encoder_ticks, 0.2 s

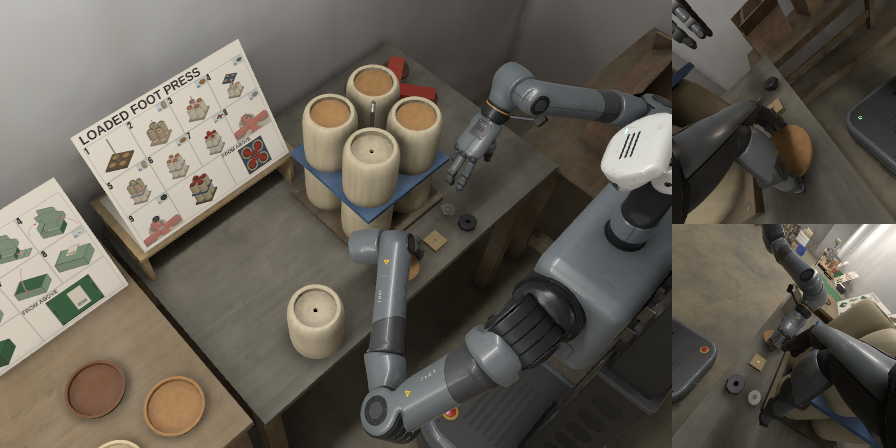R joints 21 62 -15 137 93 -80 -26, 410 -130 196, 0 -1 -100, 5 100 -1, 94, tips 17 -9 123, 29 101 125, 6 103 124, -13 40 66. L joints 15 48 -36 123 73 -70 -43, 413 89 22, 0 -1 -100, 5 100 -1, 80, tips 17 0 124, 28 -96 125, 6 -96 125, -13 -40 60. Torso joints 576. Base. Camera 0 740 1399, 37 -38 -84, -72 -70 0
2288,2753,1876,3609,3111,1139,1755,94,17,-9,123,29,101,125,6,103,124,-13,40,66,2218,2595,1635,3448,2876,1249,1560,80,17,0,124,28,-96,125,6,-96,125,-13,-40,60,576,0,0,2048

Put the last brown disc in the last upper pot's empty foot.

2288,2753,1876,3610,3111,1139,1755,95,17,-9,123,28,103,125,6,103,124,-13,40,66,2220,2597,1638,3452,2880,1246,1564,65,18,-14,125,27,-89,126,6,-87,125,-13,-41,58,576,0,0,2048
